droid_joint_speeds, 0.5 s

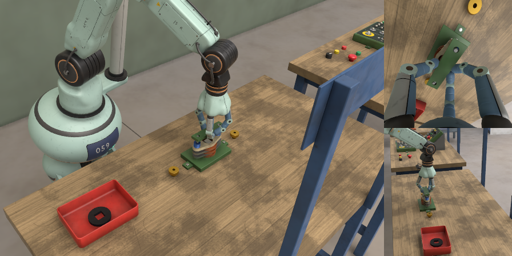R joints -10 12 102 1 57 17, 432 89 99, -4 4 -100, 99 -13 -4, 21, tips 0 -28 147, 10 10 142, -7 10 143. Torso joints 190. Base. Camera 911 -649 791, -47 63 -61, 78 62 5

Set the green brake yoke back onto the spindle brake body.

[0.01, 0.04, 0.05, 0.00, -0.08, -0.01, 0.96, 0.000, -0.008, 0.005, -0.001, 0.004, 0.001, -0.001, 0.007, 0.004, 0.000, 0.000, 0.000, 0.000]
